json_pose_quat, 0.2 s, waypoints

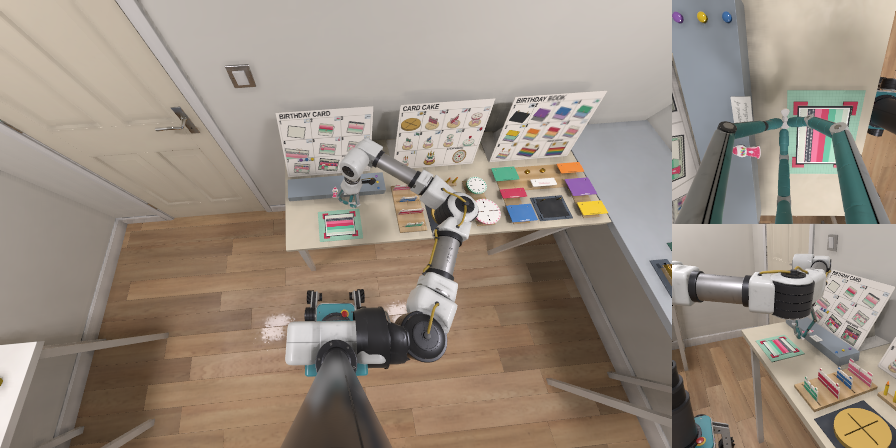R 570 -73 65, 1 -1 -100, -90 44 -1, 8, tips 0 -9 199, 10 7 200, -9 5 199. Base. Camera 113 -7 984, 36 0 -93, -2 -100 0
{"arm": {"position": [0.570, -0.073, 0.065], "rotation": [0.001, -0.531, 0.847, -0.004], "gripper": 0.008, "thumb": [0.000, -0.009, 0.199], "index": [0.010, 0.007, 0.200], "middle": [-0.009, 0.005, 0.199]}, "base": [0.000, 0.000, 0.000]}

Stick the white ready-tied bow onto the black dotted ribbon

{"arm": {"position": [0.526, -0.039, 0.044], "rotation": [-0.001, -0.531, 0.847, -0.001], "gripper": 0.000, "thumb": [0.000, -0.006, 0.198], "index": [0.006, 0.004, 0.198], "middle": [-0.005, 0.003, 0.198]}}
